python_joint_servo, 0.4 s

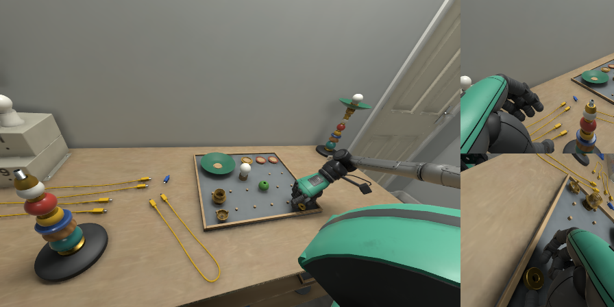R joints 73 112 -93 85 145 -72 -117, 260 -571 14, 1 2 -100, 36 93 2, 24, tips 17 19 107, 17 74 108, 6 44 74, -10 40 66, -21 39 60. L joints 76 47 -23 81 108 -88 -4, 563 209 326, -22 -57 -79, -73 63 -26, 39, tips 15 -20 124, 21 -74 125, 4 -74 125, -12 -75 122, -27 -77 109. Torso joints 165. Base. Head -41 24. Camera 172 -61 474, 58 -60 -55, -64 -76 15
right.servo_j([1.267, 1.957, -1.625, 1.489, 2.535, -1.265, -2.038])
right.gripper.move(0.024)
right.move_thumb(0.017, 0.019, 0.107)
right.move_index(0.017, 0.074, 0.108)
right.move_middle(0.006, 0.044, 0.074)
right.move_ring(-0.010, 0.040, 0.066)
right.move_little(-0.021, 0.039, 0.060)
left.servo_j([1.323, 0.814, -0.409, 1.420, 1.882, -1.529, -0.063])
left.gripper.move(0.039)
left.move_thumb(0.015, -0.020, 0.124)
left.move_index(0.021, -0.074, 0.125)
left.move_middle(0.004, -0.074, 0.125)
left.move_ring(-0.012, -0.075, 0.122)
left.move_little(-0.027, -0.077, 0.109)
torso.move(0.165)
base.move(0.000, 0.000, 0.000)
head.move(-0.714, 0.418)

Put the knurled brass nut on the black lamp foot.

right.servo_j([1.267, 1.943, -1.645, 1.479, 2.541, -1.248, -2.053])
left.move_index(0.021, -0.073, 0.125)
